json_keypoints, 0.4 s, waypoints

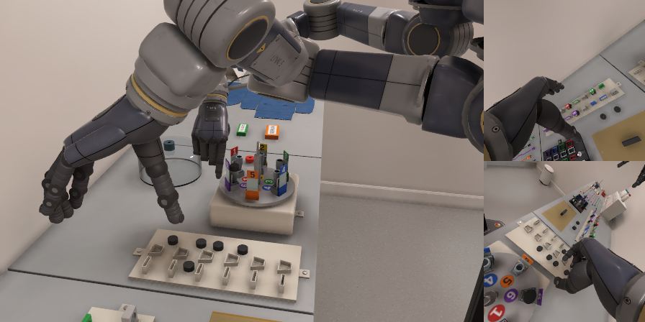R 503 -131 170, -1 0 -100, -16 99 0, 25, tips 15 19 124, 15 75 126, 6 43 74, -10 40 64, -21 39 59. L 497 343 359, 0 0 -100, -100 0 0, 96, tips 15 12 123, 21 -106 124, 4 -106 125, -13 -107 122, -28 -104 102. Base. Camera 302 710 612, 16 -88 -44, -98 -18 1
{"right": {"points": [503.4, -130.2, 290.1, 506.3, -152.9, 170.2, 499.2, -108.6, 170.1], "thumb": [15.1, 19.2, 124.4], "index": [15.4, 74.9, 125.8], "middle": [5.9, 43.4, 73.9], "ring": [-10.1, 39.8, 63.8], "little": [-21.5, 39.2, 58.6]}, "left": {"points": [497.4, 343.0, 478.9, 439.2, 343.3, 359.0, 555.2, 343.3, 358.8], "thumb": [15.1, 12.0, 123.1], "index": [21.1, -105.6, 124.2], "middle": [4.0, -106.2, 125.3], "ring": [-12.5, -106.9, 121.5], "little": [-28.1, -104.4, 102.2]}, "base": [0.0, 0.0, 0.000]}

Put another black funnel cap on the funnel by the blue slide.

{"right": {"points": [525.3, -56.4, 198.7, 523.0, -78.7, 78.8, 527.3, -34.4, 78.7], "thumb": [15.2, 19.3, 124.5], "index": [15.3, 74.6, 125.7], "middle": [5.8, 43.2, 73.6], "ring": [-10.1, 40.6, 65.8], "little": [-21.5, 39.0, 59.9]}, "left": {"points": [497.6, 343.3, 478.8, 439.5, 343.4, 358.9, 555.5, 343.4, 358.7]}}
